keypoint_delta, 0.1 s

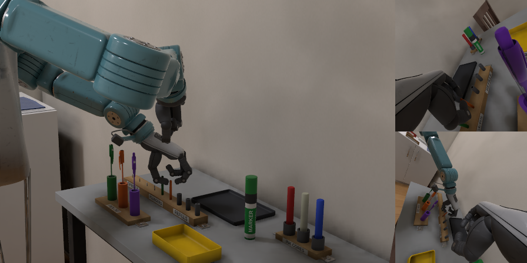R -57 376 1338, 2 99 11, 15 -11 98, 5, tips 17 32 106, 18 62 108, 6 43 74. L -59 547 1534, 10 99 -1, -99 10 9, 5, tips 18 -33 106, 18 -61 108, 7 -43 74. Base. Camera 1384, 0 26 97, 100 -1 0

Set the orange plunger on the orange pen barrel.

R500500500499501496501500504t500500501i500500500m500500500 L500503501496501500505500499t500500500i500500500m500500500 B500500500
